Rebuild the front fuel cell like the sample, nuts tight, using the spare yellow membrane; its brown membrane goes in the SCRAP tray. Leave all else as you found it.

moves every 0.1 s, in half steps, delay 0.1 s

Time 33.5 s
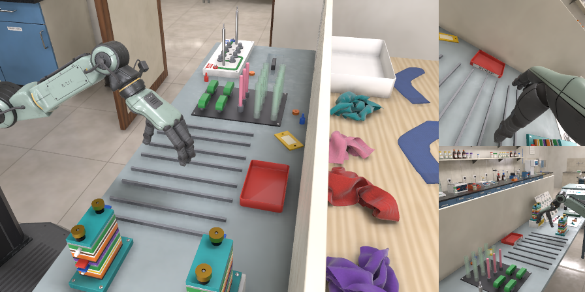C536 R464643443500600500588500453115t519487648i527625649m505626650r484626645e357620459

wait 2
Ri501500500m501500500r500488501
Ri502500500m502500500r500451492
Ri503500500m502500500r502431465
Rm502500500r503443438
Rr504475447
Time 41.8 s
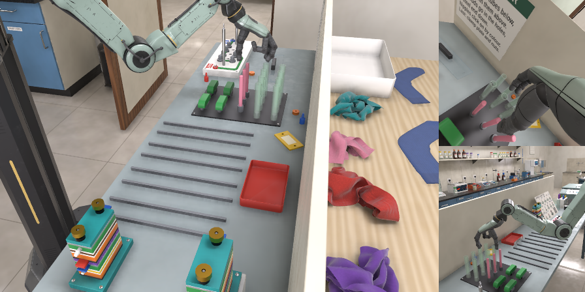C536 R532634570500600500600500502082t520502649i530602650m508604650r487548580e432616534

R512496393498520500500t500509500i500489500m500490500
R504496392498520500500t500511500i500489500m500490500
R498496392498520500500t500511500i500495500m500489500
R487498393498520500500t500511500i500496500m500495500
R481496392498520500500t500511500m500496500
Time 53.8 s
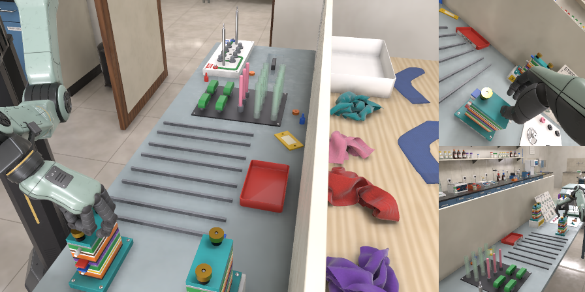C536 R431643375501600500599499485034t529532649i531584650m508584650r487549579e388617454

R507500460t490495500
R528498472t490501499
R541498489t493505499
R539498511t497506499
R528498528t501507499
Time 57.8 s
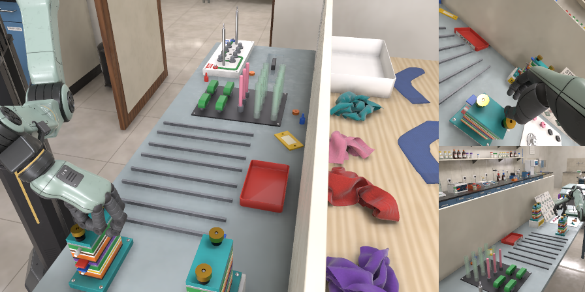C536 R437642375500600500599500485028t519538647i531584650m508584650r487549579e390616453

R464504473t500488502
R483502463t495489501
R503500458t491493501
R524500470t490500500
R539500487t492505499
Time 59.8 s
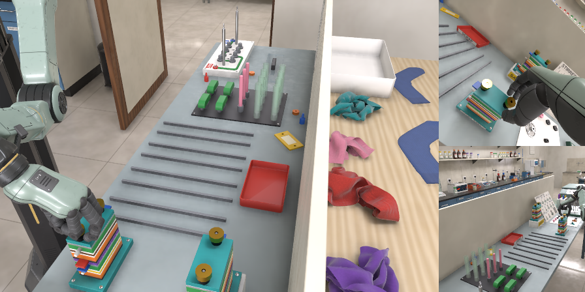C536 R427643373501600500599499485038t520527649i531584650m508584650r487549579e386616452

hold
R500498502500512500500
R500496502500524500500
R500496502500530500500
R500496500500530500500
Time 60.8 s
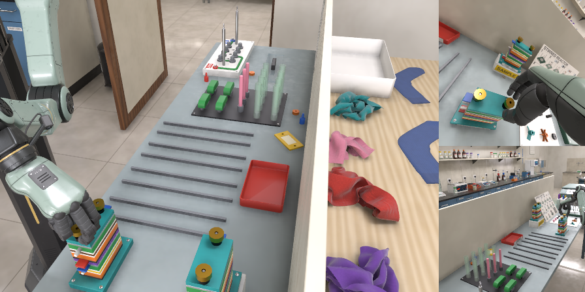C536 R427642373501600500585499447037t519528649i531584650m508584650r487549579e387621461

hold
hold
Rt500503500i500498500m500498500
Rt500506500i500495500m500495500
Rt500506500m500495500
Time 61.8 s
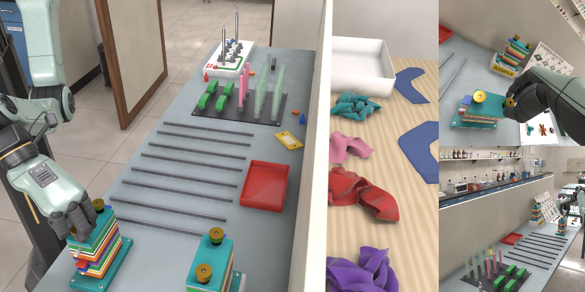C536 R427642373501600499582499443022t519535649i531575650m508575650r487549579e387622463

Rt501508499i500499499m500499499
Rt501514497i499497498m500498498r500500497
R498500500502498500500t501516496i499496498m500497497
R500500500500486500500t501511497r500500496
R502498500500474500500r500500497
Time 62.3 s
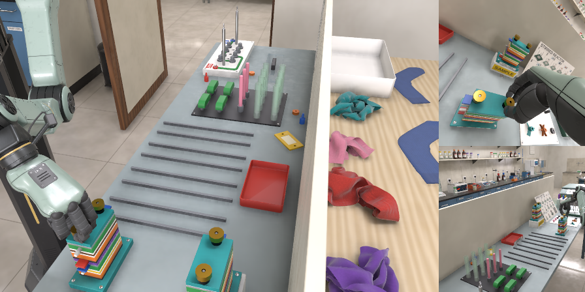C536 R427642373501600500583499445019t520537648i531575650m508574649r487549576e387622462

R500498498500468500500r500500497
R500498498500468500500t501511498r500500497
R500498500500470500500t501513497i499494498m499495498r500501497
R500498500500472500500t501514496i499493498m499494498r500501497
R500498500500474500500t501515496r500501497
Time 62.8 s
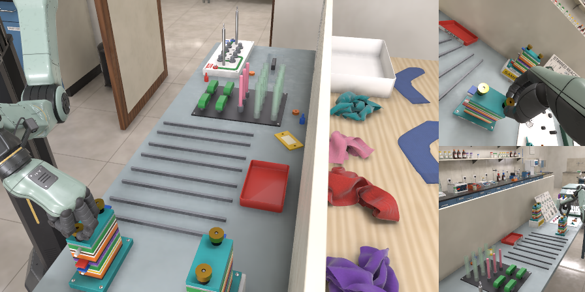C536 R427642373501600500595499468019t520537649i531575649m508574649r487549572e386619456

R502498500500478500500r500501497
R502494500500486500500
R500492500r499502499
R500494500
hold
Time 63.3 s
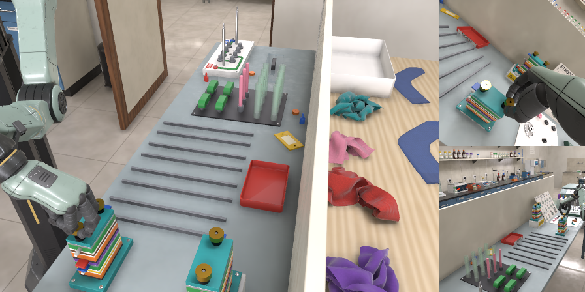C536 R427640373500600500599499485018t520537649i531575650m508574649r486552568e386616452

hold
hold
R500490500
R506480506
R530480530500502500500
R556490556
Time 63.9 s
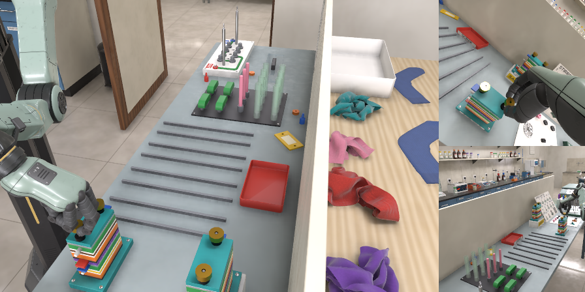C536 R427638373501600500599499484018t520537648i531575650m508574649r486552568e386616451

R569496569500504500500
R573498571500504500500
R571498571500504500500
R569500569502504500500
R569506569502504500500
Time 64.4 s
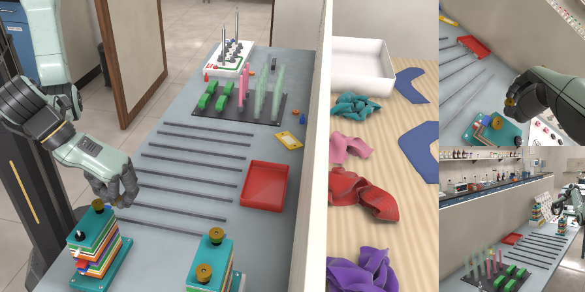C536 R445637391500600499598500481018t520537648i531575650m508574649r486552568e393622464

R569514567500504498500
R564536559500504498500
R555560550
R542578537500502498500
R532588526500502498500
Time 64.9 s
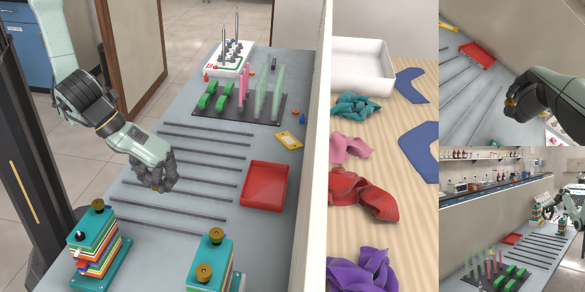C536 R463645408500600500597500477018t520538648i531575650m508574649r486552568e396627477

R529592522500502500500
R527590522500502500500
R521582516
R511574509498502498500t500514496i499492498
R504566502
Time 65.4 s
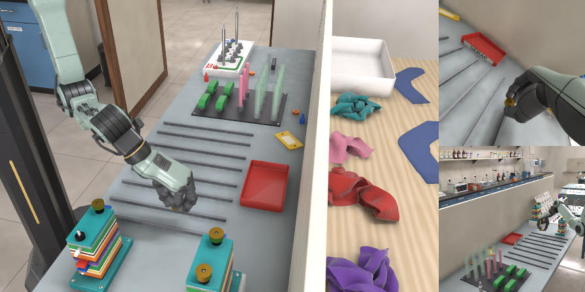C536 R471668414499600500597501476018t520538648i531575650m508574649r486552568e394630487

R500556500
R500532500
R500510500
R500500500
hold
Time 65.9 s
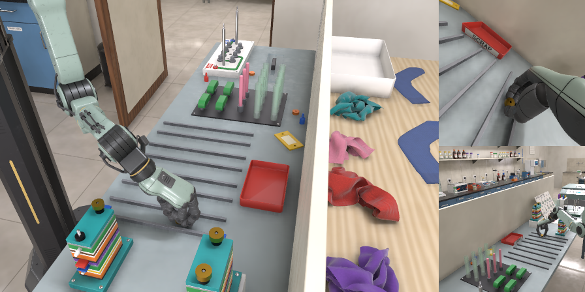C536 R472680415500600500597500475018t519538648i531575650m508574650r486552568e393631489

Rt501510497i499494498m500495498
Rt500504499i500498499m500498499
Rt500499500i500501500m500501500
hold
Ri500501500m500501500
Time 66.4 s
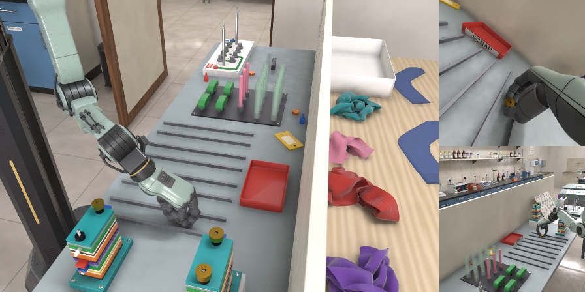C536 R472680415500600500597500475021t519536649i531576650m508575650r486552568e393631489

Rt500499500i500501500m500501500
Rt500497500i500503500m500503500
Rt500493500i500506500m500507500r500498503
Rt501493500i500507500m500508500r501497507
Rr501497508
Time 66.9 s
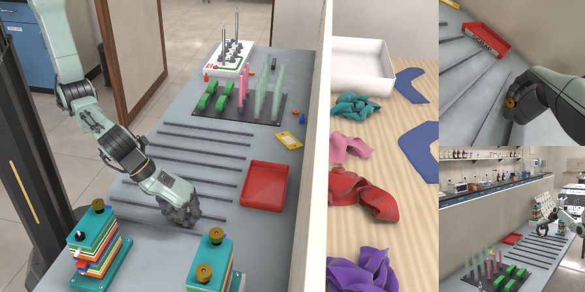C536 R472680415500600500597500475031t519531649i531581650m508581650r486551570e393631489

Rr500499507
Rr500500505
Rr500500503
hold
hold
R500502500
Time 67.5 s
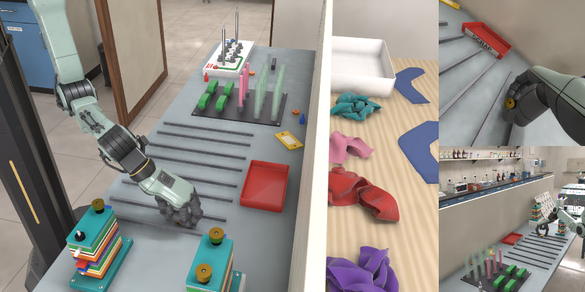C536 R472680415500600500597500475038t520527649i531584650m508585650r487549579e393631489

R500506500
R500506500
R500506500
hold
hold
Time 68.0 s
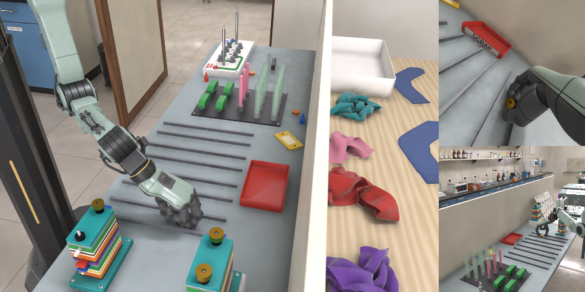C536 R472681415500600500597499475038t520527649i531584650m508585650r487549579e393631489

hold
R498492502t499500500
R498474502i500501500m500501500
R498440498500504500500t500499500
R494414496500508500500
R487408491500518500500
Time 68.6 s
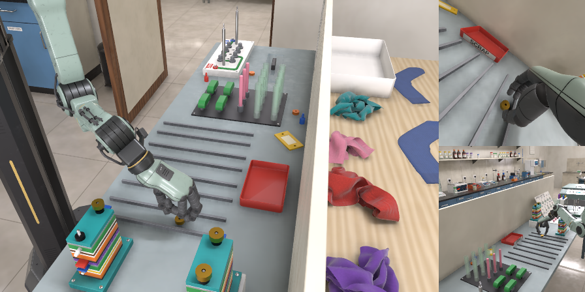C536 R471674415500600500596500474039t519527649i531585650m508586650r487549579e393631489

R481416485502530500500
R477426482502534500500
R477434482500534500500
R477438482500534500500
R477438482500534502500
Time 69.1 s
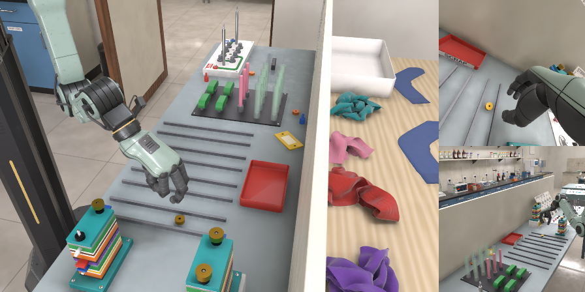C536 R465651410501600500585499447040t519526649i531585650m508586650r487549579e394630487

R473446482500534502500
R469456480500534500500
R467468480502534500500
R465476480502534502500
R461484479500534502500
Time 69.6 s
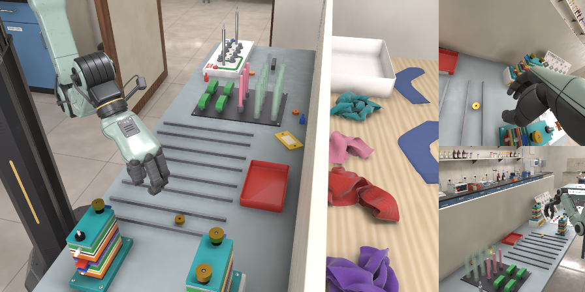C536 R457638405501600500563500422040t519526649i531585650m508586650r487549579e395630485

R459492479500534502500
R457496479500534502500
R457498479500534500500
R457500479500534500500
R457500479500534502500
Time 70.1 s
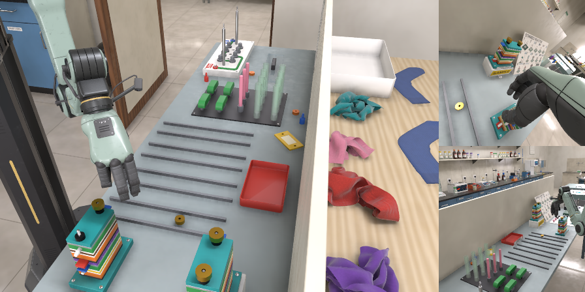C536 R446636399501600500534500406040t519526649i531585650m508586650r487549579e394630485

R457498479500534502500
R457498479498534502500
R463500481498528502500
R471500486500522500500
R479500490500518500500
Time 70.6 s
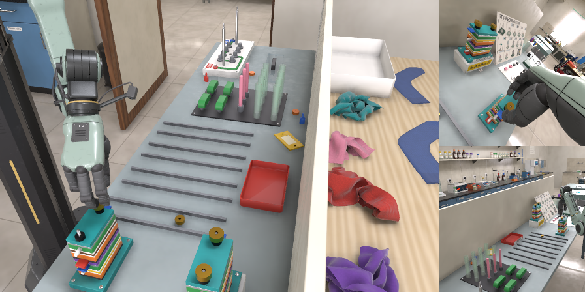C536 R436636394501600500507500400040t519526649i531585650m508586650r487549579e394630484

R486500493500512502500
R492500495500506502500
hold
R498498500500502500500
hold
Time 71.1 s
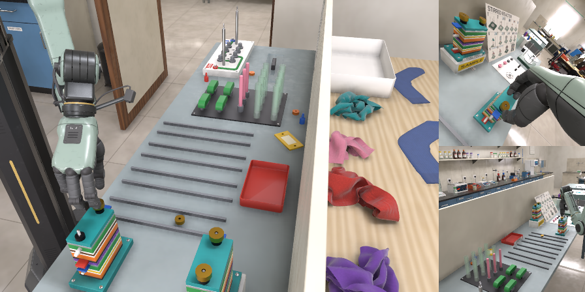C536 R432636392500600500497500400040t519526649i531585650m508586650r487549579e394629483

R500500500
hold
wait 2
R500526500
R500550500t500502500i500499500m500498500
R500538502t500505500i500495500m500495500
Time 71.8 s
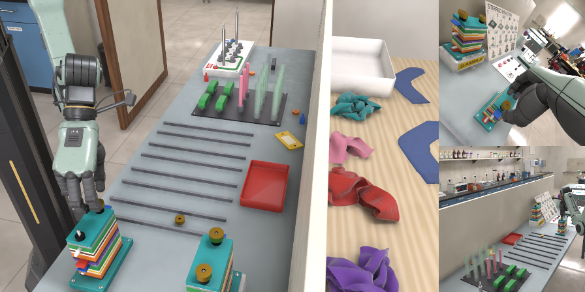C536 R432640392500600500496500400040t519526649i531585650m508586650r487549579e394630484

R500512500t500505500
Rt500504500i500495500m500495500
Rt500504500i500495500m500495500
R500500502t500504500i500495500m500495500
Rt500504500i500495500m500495500
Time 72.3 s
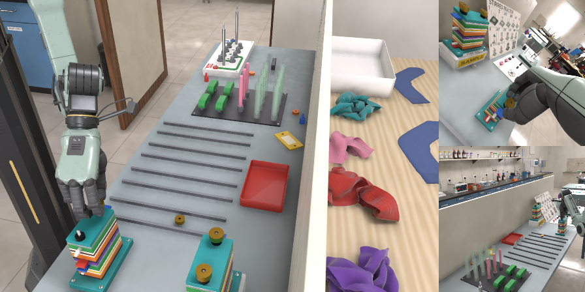C536 R432643392500600500496500400026t520533649i531578650m508578650r487549579e392630487

Rt500504500i500495500m500495500
Rt500499500i500498500m500495500
Rt500505499i499497499m500497499
Rt501518495i498492497m500493496r500500497
Rt503529490i498487495m499488494r500500496
R500500500500496500500
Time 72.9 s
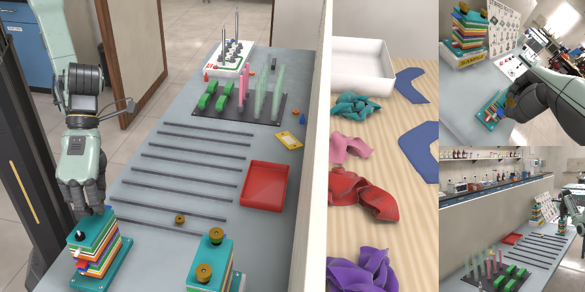C536 R432643392500600500496500400017t519537648i531573650m508573650r487549578e392630487

R500498500500476500500t503527490i498486495m500487494r500500497
R500498498500456500500t504530489i497485495m500486494r500500497
R500498498500448500500t503530488m500485493r500500497
R500498500500446500500r500501497
R502498500498446498500t498530488i497484494m500488494r500501497
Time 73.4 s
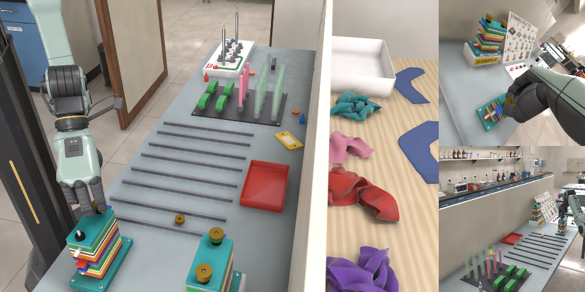C536 R431643392500600500528500404014t525539648i531573650m508571649r487549573e390631487

R504498500500446498500
R504498500500444500500t493530488m500490495r500501497
R504498502500444500500
R504498502500444500500
R504498500500444500500t493530488r500501499
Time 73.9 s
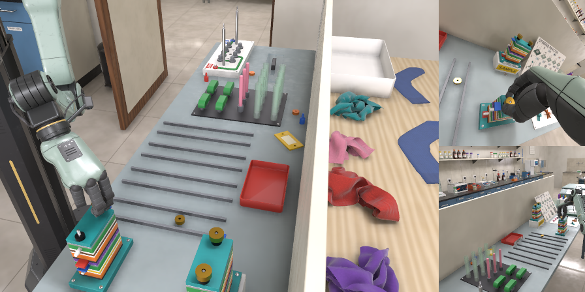C536 R431643392500600500568500427014t526539648i531573650m507570649r487550568e387630482

R502498498500446500500
R502500498502446500500
R500500498502446500500
R500498498500450500500i497486495m500486494
R500498498500468500500
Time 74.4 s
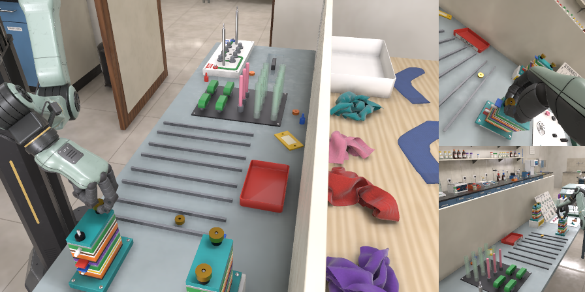C536 R432643392500600499597500475015t520539648i531572649m508573649r487551567e387626471

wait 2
Rt499523492i498489496m499489495
Rt500508498i499496499m500496499
Rt500499500i500501500m501500500
Rm500501500
Rt499500500i500501500
